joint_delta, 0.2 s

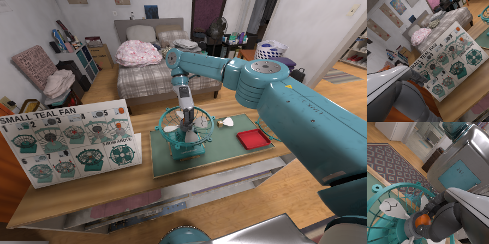R joints 101 10 -97 47 123 -114 -134, 510 -123 192, -1 1 -100, -100 6 1, 20, tips 15 30 124, 24 64 126, 6 65 125. L joints -5 64 69 138 89 -111 25, 300 426 317, 0 0 -100, -100 0 0, 96, tips 15 12 123, 21 -106 124, 4 -106 125. Torso joints 272. Base. Head -14 46. Camera 160 -20 548, 68 -17 -72, -25 -97 0

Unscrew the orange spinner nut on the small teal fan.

R547445382492512484309485t500519494i498489497m500490497 L500499500500500500500500 B500500500
